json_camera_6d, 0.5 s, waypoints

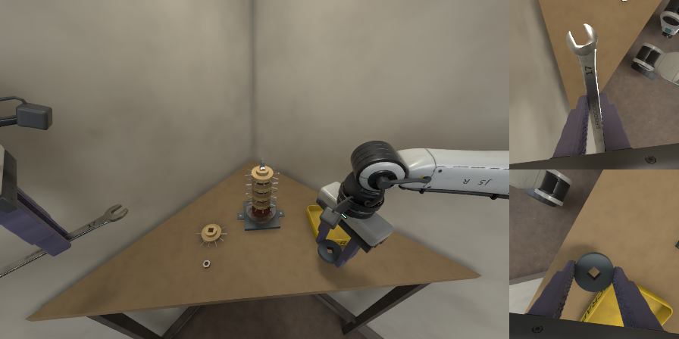R 184 193 448, 0 77 64, -46 -57 68, 54. L -327 117 305, 0 77 64, 71 45 -55, 17. Base. Camera 506, 0 -77 -64
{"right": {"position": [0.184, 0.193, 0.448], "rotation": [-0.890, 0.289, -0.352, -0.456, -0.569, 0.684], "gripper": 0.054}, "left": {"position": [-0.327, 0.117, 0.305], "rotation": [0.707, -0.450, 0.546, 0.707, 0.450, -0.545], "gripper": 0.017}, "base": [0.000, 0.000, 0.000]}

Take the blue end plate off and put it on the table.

{"right": {"position": [0.197, 0.245, 0.475], "rotation": [-0.900, 0.277, -0.338, -0.437, -0.573, 0.693], "gripper": 0.072}, "left": {"position": [-0.327, 0.117, 0.305], "rotation": [0.707, -0.450, 0.546, 0.707, 0.451, -0.545], "gripper": 0.000}, "base": [0.000, 0.000, 0.000]}
